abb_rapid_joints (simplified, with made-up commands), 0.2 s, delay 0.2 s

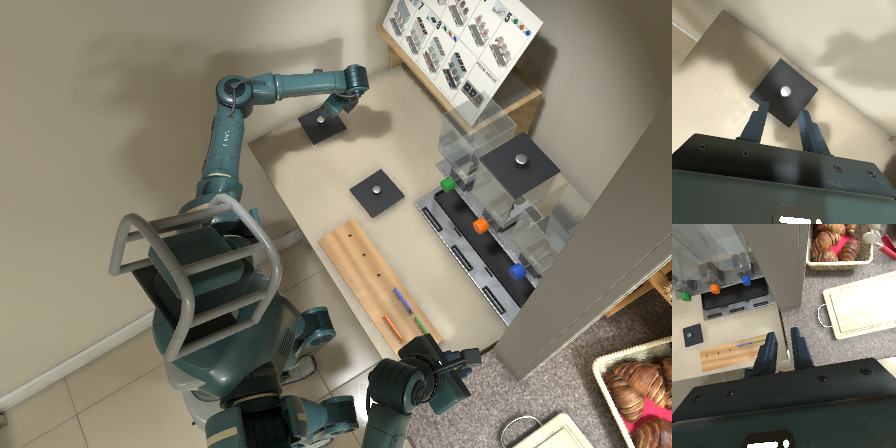R joints 152 57 -111 115 -70 81 42, 420 -215 443, 56 14 -82, 25 -97 1, 20. L joints 106 75 -119 79 -104 98 132, 375 607 125, -32 37 -87, 78 63 -2, 42. Torso joints 359. Base. Camera 273 -358 1392, 2 43 -90, 96 -26 -11
T_ROB_R: MoveAbsJ [152.4,56.7,-110.5,114.6,-70.3,80.6,41.7], v10, fine, tool0;
T_ROB_R: g_MoveTo 20.3;
T_ROB_L: MoveAbsJ [105.6,74.6,-119.3,79.1,-104.1,97.6,132.3], v10, fine, tool0;
T_ROB_L: g_MoveTo 42.4;
Set_torso [359.2];
Set_base [0.0,0.0,0.0];

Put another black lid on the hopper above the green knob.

T_ROB_L: MoveAbsJ [99.0,73.7,-120.5,74.7,-103.8,90.9,134.9], v150, fine, tool0;
